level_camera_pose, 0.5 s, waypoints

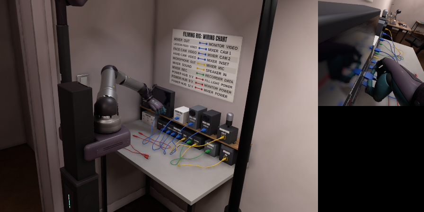R 50 704 1777, 29 91 31, 70 2 -72, 6, tips 19 32 107, 18 62 109, 6 45 63, -10 42 56, -20 38 54. Base. Camera 858, 2 34 94, 100 -5 0
R513676694529591531570502428006t500500500i500500500m500500500r500500500l500500500 B500500500

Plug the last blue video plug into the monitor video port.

R515675697532591528561503421000t503529480i508471477r500500499l501500500
